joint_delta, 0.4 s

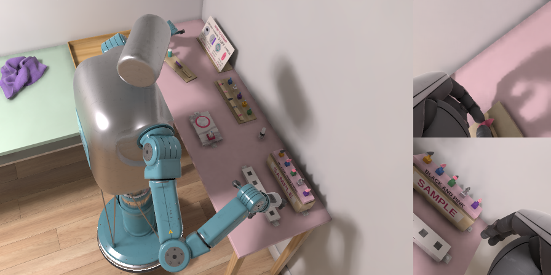R joints -21 54 35 129 56 -76 14, 364 -436 1003, 0 0 -100, 100 0 0, 96, tips 15 -12 123, 24 105 124, 6 106 125. L joints 32 36 23 43 -18 -70 73, 373 712 811, 0 0 -100, 26 -97 0, 0, tips 18 -37 105, 18 -59 107, 6 -45 65. Torso joints 366. Base. Camera -157 -846 2213, 30 51 -80, 91 -40 9

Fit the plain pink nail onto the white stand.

R501501499501499499502500t500500500i499500500m499500500 L507504498481499511501500t500499500i500502499m500500500 B500500500
